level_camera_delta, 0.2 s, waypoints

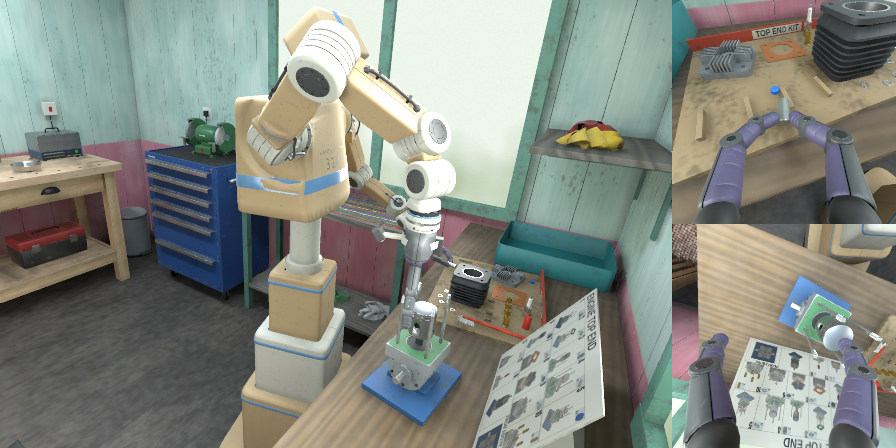R 166 391 637, 0 100 0, 28 0 96, 126, tips 0 -74 146, 0 74 147. L 460 637 1310, 61 45 -65, -73 0 -68, 9, tips 0 13 146, 0 -13 147. Base. Camera 1519, 2 36 93, 100 -6 0

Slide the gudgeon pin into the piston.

R500500500i500500500 L501490496500500500491t500491497i500513495
